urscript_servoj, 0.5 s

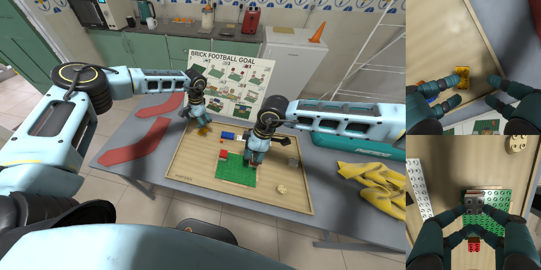R joints 105 33 -114 109 -82 73 72, 424 -99 81, -2 -1 -100, -100 0 2, 25, tips 19 -19 130, 19 22 131, -19 5 126, -19 -6 126. L joints 97 29 -111 78 -80 74 105, 548 154 63, 0 0 -100, 52 85 -1, 37, tips 18 27 111, 19 -27 111, -19 -27 111, -19 27 111. Torso joints 654. Base. Camera 127 18 547, 59 15 -79, 24 -97 0
servoj([1.8311, 0.5729, -1.9821, 1.8939, -1.4245, 1.2691, 1.2495]) # right
rq_move(198) # right
set_thumb([0.019, -0.019, 0.130]) # right
set_index([0.019, 0.022, 0.131]) # right
set_middle([-0.019, 0.005, 0.126]) # right
set_ring([-0.019, -0.006, 0.126]) # right
servoj([1.6923, 0.5086, -1.9391, 1.3553, -1.3925, 1.2913, 1.8273]) # left
rq_move(170) # left
set_thumb([0.018, 0.027, 0.111]) # left
set_index([0.019, -0.027, 0.111]) # left
set_middle([-0.019, -0.027, 0.111]) # left
set_ring([-0.019, 0.027, 0.111]) # left
set_torso([0.654])
set_base([0.000, 0.000, 0.0000])

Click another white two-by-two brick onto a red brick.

servoj([1.8118, 0.5749, -1.9920, 1.8932, -1.4451, 1.2441, 1.2538]) # right
rq_move(232) # right
set_thumb([0.019, 0.005, 0.120]) # right
set_index([0.019, -0.014, 0.112]) # right
set_middle([-0.019, -0.013, 0.114]) # right
set_ring([-0.019, 0.013, 0.115]) # right
servoj([1.6918, 0.5075, -1.9389, 1.3533, -1.3921, 1.2916, 1.8263]) # left
rq_move(169) # left
set_base([0.000, 0.000, -0.0001])
